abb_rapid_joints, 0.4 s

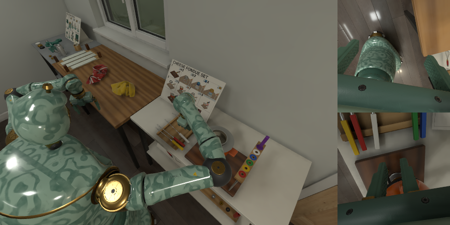R joints 115 60 -91 108 123 -115 10, 537 -327 165, 20 -13 -97, 94 -23 23, 22. L joints 112 70 -88 126 -121 118 -122, 417 298 138, -1 -1 -100, 65 -76 0, 110. Torso joints 218. Base. Camera 59 -458 824, 59 31 -75, 43 -90 -4
T_ROB_R: MoveAbsJ [115.0,59.6,-91.0,108.0,122.6,-115.3,10.3], vmax, fine, tool0;
T_ROB_R: g_MoveTo 21.9;
T_ROB_L: MoveAbsJ [111.5,69.6,-88.2,126.4,-121.4,117.7,-121.8], vmax, fine, tool0;
T_ROB_L: g_MoveTo 110.0;
Set_torso [217.7];
Set_base [0.0,0.0,0.0];

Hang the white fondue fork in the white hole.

T_ROB_R: MoveAbsJ [106.1,57.2,-94.3,104.0,120.9,-107.5,17.2], vmax, fine, tool0;
T_ROB_L: MoveAbsJ [111.5,69.6,-88.2,126.4,-121.3,117.6,-121.8], vmax, fine, tool0;
Set_base [0.2,0.0,0.0];
